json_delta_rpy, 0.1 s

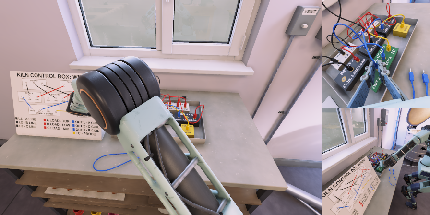R 522 295 72, 48 -52 -71, -74 -68 0, 11. Base. Camera 4 142 589, 77 6 -63, 8 -100 0

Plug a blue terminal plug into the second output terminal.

{"arm": {"position": {"x": 0.0, "y": 0.0, "z": -3.7}, "grip": 0.00}}
